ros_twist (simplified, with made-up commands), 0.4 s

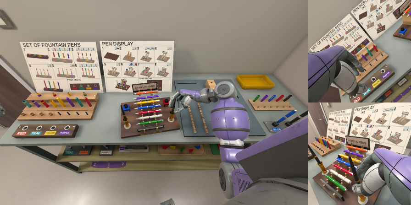R 399 -243 125, -7 67 -74, 99 14 3, 21, tips 15 29 125, 24 65 125, 6 65 126, -10 40 65. L 472 366 267, 0 0 -100, -86 50 0, 28, tips 15 -25 124, 24 -68 125, 6 -68 125, -10 -40 66. Base. Head -21 50. Camera 100 -28 590, 60 -23 -77, -36 -93 0

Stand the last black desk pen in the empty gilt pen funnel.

right_twist: {linear: {x: 0.006, y: -0.055, z: 0.022}, angular: {x: 0.00, y: 0.00, z: 0.00}}
right_gripper: {position: 0.028}
right_thumb: {thumb_x: 0.000, thumb_y: -0.009, thumb_z: 0.000}
right_index: {index_x: 0.000, index_y: 0.010, index_z: 0.000}
right_middle: {middle_x: 0.000, middle_y: 0.010, middle_z: 0.000}
right_ring: {ring_x: 0.000, ring_y: 0.000, ring_z: 0.000}
left_twist: {linear: {x: 0.000, y: 0.000, z: 0.000}, angular: {x: 0.00, y: 0.00, z: 0.00}}
left_gripper: {position: 0.028}
left_thumb: {thumb_x: 0.000, thumb_y: 0.000, thumb_z: 0.000}
left_index: {index_x: 0.000, index_y: 0.000, index_z: 0.000}
left_middle: {middle_x: 0.000, middle_y: 0.000, middle_z: 0.000}
left_ring: {ring_x: 0.000, ring_y: 0.000, ring_z: 0.000}
cmd_vel: {linear: {x: 0.000, y: 0.000}, angular: {z: 0.000}}
head: {pan: 0.00, tilt: 0.00}
